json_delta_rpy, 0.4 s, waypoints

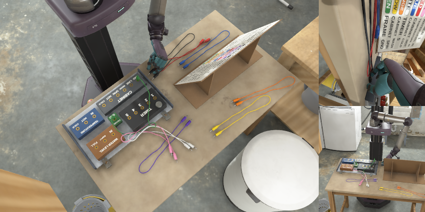R 272 116 -2, 14 -81 -57, 99 12 6, 10, tips 12 28 124, 15 64 125, 6 43 74, -10 40 66, -21 39 60. Base. Camera 845 -233 1149, -33 21 -92, 63 77 -5

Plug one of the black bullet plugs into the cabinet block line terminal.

{"arm": {"position": {"x": 1.0, "y": -0.2, "z": -4.9}, "rotation": {"roll": 0.3, "pitch": 0.1, "yaw": 0.0}, "grip": 0.00, "thumb": {"thumb_x": 3.7, "thumb_y": 6.9, "thumb_z": 0.5}, "index": {"index_x": 1.1, "index_y": -5.9, "index_z": 0.0}, "middle": {"middle_x": -0.1, "middle_y": 0.0, "middle_z": 0.1}, "little": {"little_x": 0.2, "little_y": 0.0, "little_z": 0.1}}, "base": {"forward": 0.2, "left": 0.0, "turn_left": 0.0}}
